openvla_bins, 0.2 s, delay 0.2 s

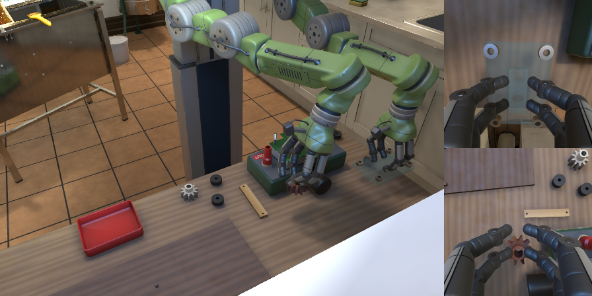R 165 66 804, -32 83 46, -39 -56 73, 13, tips 18 -15 147, 18 15 146, -18 16 146, -18 -15 146. L 444 34 938, 3 79 61, -46 -54 71, 24, tips 18 20 146, 18 -20 146, -18 -20 146, -18 20 146. Base. Camera 1548, -3 -79 -61

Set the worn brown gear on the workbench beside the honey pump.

129 139 136 128 127 127 27 128 128 128 128 128 128 128 128 128 128 128 128 128 128 128 128 128 128 18 128 128 128 128 128 128 128 128 128 128 128 128 128 128 128
